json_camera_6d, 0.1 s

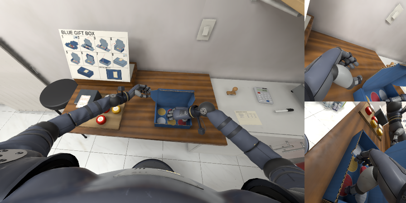R 152 117 721, 1 39 92, -99 -10 5, 78, tips 15 0 124, 21 93 126, 4 94 126, -13 94 122, -27 95 107. L -18 -53 727, 94 24 25, -8 84 -54, 27, tips 15 -26 124, 21 -68 125, 4 -68 125, -12 -68 122, -27 -71 109. Base. Head 7 57. Camera 1546, 0 -54 -84
{"right": {"position": [0.152, 0.117, 0.721], "rotation": [-0.113, 0.914, -0.389, -0.994, -0.102, 0.050], "gripper": 0.078, "thumb": [0.015, 0.000, 0.124], "index": [0.021, 0.093, 0.126], "middle": [0.004, 0.094, 0.126], "ring": [-0.013, 0.094, 0.122], "little": [-0.027, 0.095, 0.107]}, "left": {"position": [-0.018, -0.053, 0.727], "rotation": [0.339, -0.488, -0.804, -0.075, 0.838, -0.541], "gripper": 0.027, "thumb": [0.015, -0.026, 0.124], "index": [0.021, -0.068, 0.125], "middle": [0.004, -0.068, 0.125], "ring": [-0.012, -0.068, 0.122], "little": [-0.027, -0.071, 0.109]}, "base": [0.000, 0.000, 0.000], "head": [0.115, 0.997]}

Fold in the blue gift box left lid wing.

{"right": {"position": [0.153, 0.122, 0.729], "rotation": [-0.112, 0.913, -0.393, -0.993, -0.093, 0.065], "gripper": 0.078, "thumb": [0.015, 0.000, 0.124], "index": [0.021, 0.094, 0.126], "middle": [0.004, 0.094, 0.126], "ring": [-0.013, 0.094, 0.122], "little": [-0.027, 0.095, 0.108]}, "left": {"position": [-0.011, -0.044, 0.721], "rotation": [0.339, -0.490, -0.803, -0.075, 0.837, -0.542], "gripper": 0.027, "thumb": [0.015, -0.026, 0.124], "index": [0.021, -0.068, 0.125], "middle": [0.004, -0.068, 0.125], "ring": [-0.012, -0.068, 0.122], "little": [-0.027, -0.071, 0.109]}, "base": [0.000, 0.000, 0.000], "head": [0.113, 0.995]}
